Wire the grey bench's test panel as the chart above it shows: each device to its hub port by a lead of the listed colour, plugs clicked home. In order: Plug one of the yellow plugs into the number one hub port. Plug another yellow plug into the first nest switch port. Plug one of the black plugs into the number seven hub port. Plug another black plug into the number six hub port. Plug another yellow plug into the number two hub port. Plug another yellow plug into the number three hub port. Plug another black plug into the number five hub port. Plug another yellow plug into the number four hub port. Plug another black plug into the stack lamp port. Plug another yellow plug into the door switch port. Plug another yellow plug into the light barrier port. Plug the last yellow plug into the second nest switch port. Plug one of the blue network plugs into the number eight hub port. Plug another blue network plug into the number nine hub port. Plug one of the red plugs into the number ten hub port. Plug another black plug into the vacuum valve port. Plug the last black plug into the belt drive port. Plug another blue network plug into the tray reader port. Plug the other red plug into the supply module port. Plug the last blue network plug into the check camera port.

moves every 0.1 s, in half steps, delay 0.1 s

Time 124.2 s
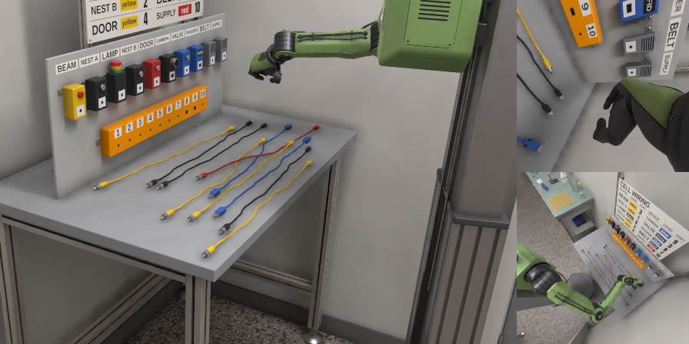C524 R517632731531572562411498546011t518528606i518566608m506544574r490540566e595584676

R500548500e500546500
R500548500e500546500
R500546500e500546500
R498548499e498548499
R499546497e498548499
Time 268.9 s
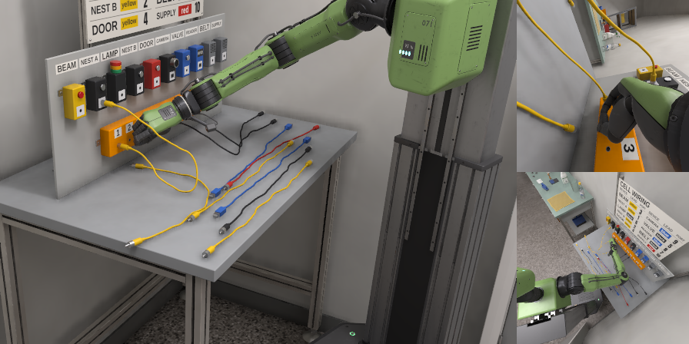C524 R430650629432572516454476415000t517540606i520550607m506545563r490543556e525595687

R500498500t503518488i503485488
Ri504484488
R500500500t503516490i503486490m500500498r500501499
Rt502511493i502491493m500501497r500501498
Rt501506496i501496496
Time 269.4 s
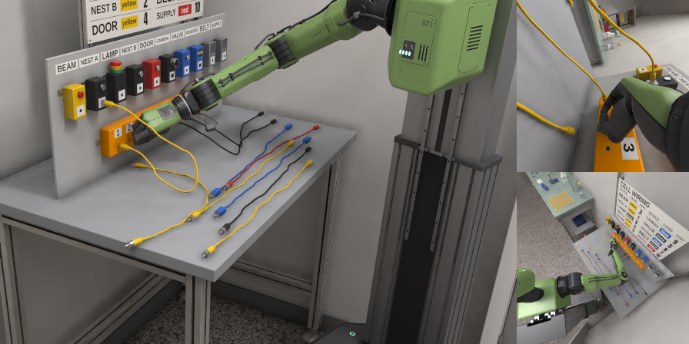C524 R429649629432572516454476415000t517540606i520550607m506546560r490544554e525595687

Rt501500499i501500499m500501498r499501498
Ri501501500m500499502r500500501
Rm500498505r500499504
Rt500500499m500498506r500498505
Rm500499505r500498504
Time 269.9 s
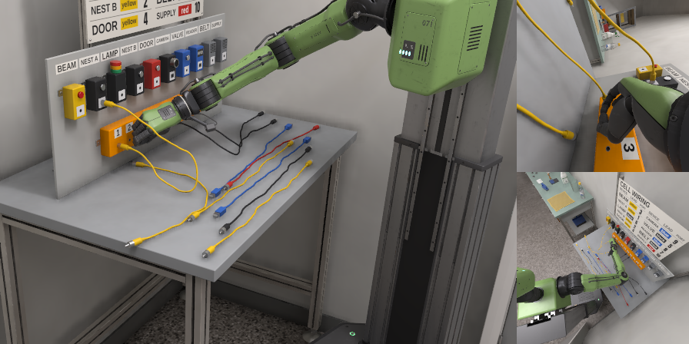C524 R429649629432572516454476415000t517539605i520552607m506544565r490542558e525595687

Rt500501499r500499503
Rt501509495i500492495m500500502
Rt502515491i502486490r500500501
Rt503516490i502486489m500500497r500501497
Rt502510494i501491494m500500497r500501497
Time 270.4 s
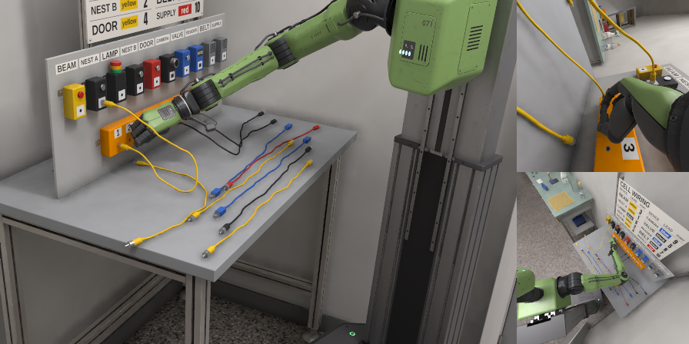C524 R429649629432572516454476415000t516541604i520550606m506544565r490542558e525595687

Rt502505497i501495497
Rt502500499i501500499m500500497r500501498
Rt501498500i500502500m500501498r500501498
Rm500501500r500500501
Rm500500503r500499502
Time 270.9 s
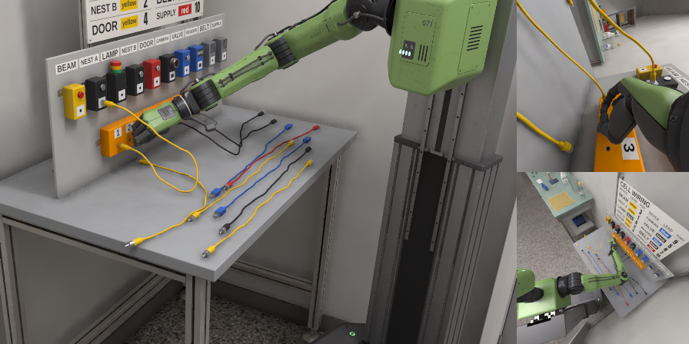C524 R429649629432572516454476415000t517539604i520552607m506545563r490543557e525595687

Rt501504498i501496498m500499504r500498504
Rt502512494i502489493r500499502
Rt503517490i503485489m500500501r500500501
Rt502513492i502489492m500500497r500501497
Rt502508495i502493495
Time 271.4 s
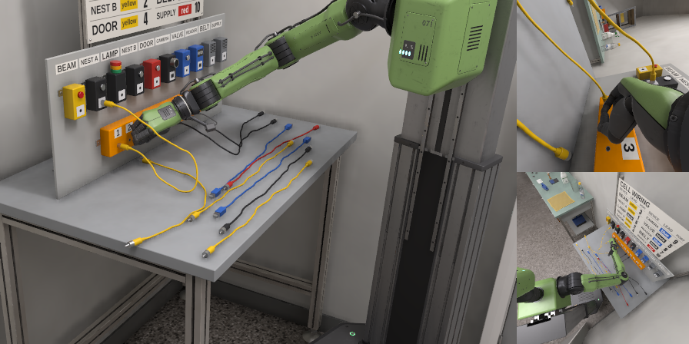C524 R429649629432572516454476415000t516541604i519551606m506544565r490542558e525595687

Rt502503498i502497498m500500497
Rt501498501i501502501m500501497r500501498
Rt501497501m500501499r500501499
Rm500500502r500500501
Rt501503498i501496498m500499505r500498504
